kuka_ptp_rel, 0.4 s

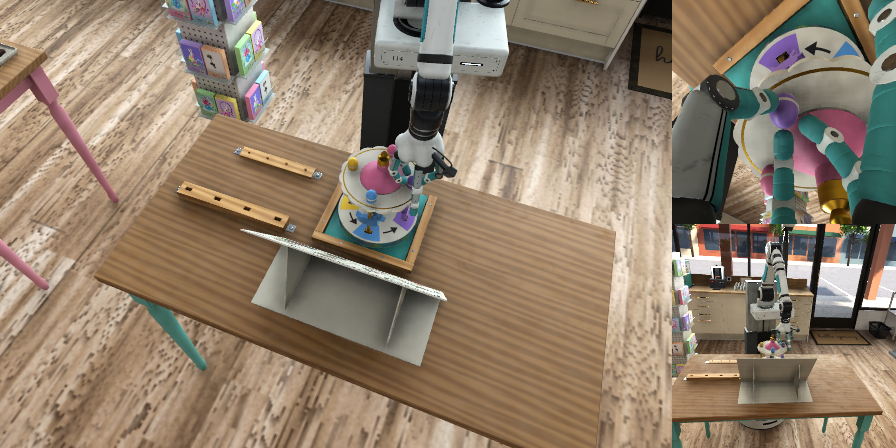R joints -1 18 127 0 35 107, 474 11 201, 1 0 -100, -27 -96 0, 26, tips 0 -21 145, 90 -29 145, 13 17 146, -13 17 145, -90 -29 145. Torso joints 818. Base. Camera 1189 -73 1061, -55 -7 -83, -13 99 -1

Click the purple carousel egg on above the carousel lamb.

PTP_REL {A1 2.48, A2 -10.28, A3 1.72, A4 -0.29, A5 -1.09, A6 -3.46}
GRIP(48.3)
SET_thumb({thumb_x 0.0, thumb_y -11.3, thumb_z 1.6})
SET_index({index_x 18.6, index_y -6.0, index_z -12.2})
SET_middle({middle_x 5.5, middle_y 8.7, middle_z 0.7})
SET_ring({ring_x -6.2, ring_y 8.7, ring_z 0.7})
SET_little({little_x -16.0, little_y -5.1, little_z -10.1})
